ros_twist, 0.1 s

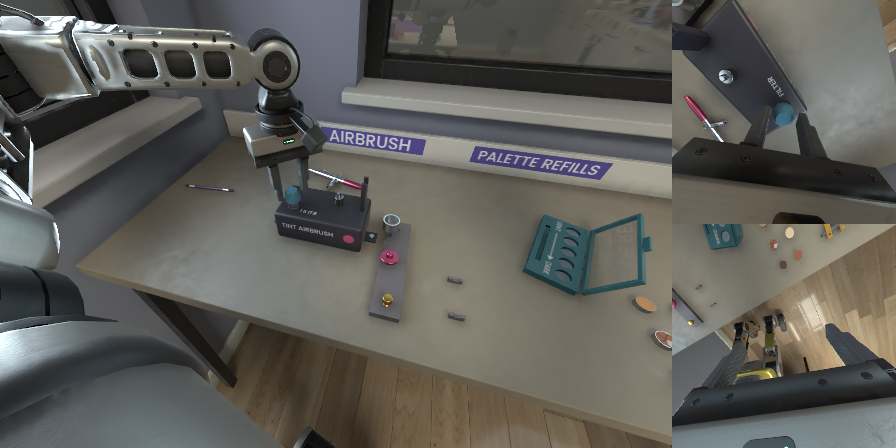R 334 -281 315, 0 0 -100, 0 -100 0, 110. L 408 318 106, 0 0 -100, -85 53 0, 37. Base. Head 31 45. Camera 110 42 409, 61 37 -70, 52 -86 0

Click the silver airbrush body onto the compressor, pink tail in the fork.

right_twist: {linear: {x: 0.000, y: 0.000, z: 0.000}, angular: {x: 0.00, y: 0.00, z: 0.00}}
right_gripper: {position: 0.110}
left_twist: {linear: {x: 0.003, y: -0.006, z: 0.110}, angular: {x: 0.01, y: 0.01, z: -0.75}}
left_gripper: {position: 0.037}
cmd_vel: {linear: {x: 0.000, y: 0.000}, angular: {z: 0.00}}
head: {pan: 0.00, tilt: 0.00}
